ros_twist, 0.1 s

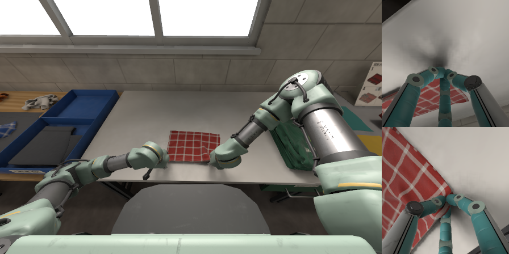R 413 -128 845, 37 0 -93, -93 -1 -37, 2, tips 0 -7 147, 9 5 148, -8 6 148. L 413 146 845, 38 0 -93, 0 100 0, 0, tips 0 3 147, 8 -3 147, -7 -5 147. Base. Head 0 49. Camera 104 2 1467, 66 0 -75, 0 -100 0

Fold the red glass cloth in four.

right_twist: {linear: {x: 0.000, y: -0.003, z: -0.001}, angular: {x: 0.00, y: 0.00, z: 0.00}}
right_gripper: {position: 0.000}
right_thumb: {thumb_x: 0.000, thumb_y: -0.010, thumb_z: 0.010}
right_index: {index_x: 0.010, index_y: 0.010, index_z: 0.010}
right_middle: {middle_x: -0.010, middle_y: 0.005, middle_z: 0.015}
left_twist: {linear: {x: 0.000, y: 0.000, z: 0.000}, angular: {x: 0.00, y: 0.00, z: 0.00}}
left_gripper: {position: 0.015}
left_thumb: {thumb_x: 0.000, thumb_y: 0.000, thumb_z: 0.000}
left_index: {index_x: 0.000, index_y: 0.000, index_z: 0.000}
left_middle: {middle_x: 0.000, middle_y: 0.000, middle_z: 0.000}
cmd_vel: {linear: {x: 0.000, y: 0.000}, angular: {z: 0.00}}
head: {pan: 0.00, tilt: 0.00}
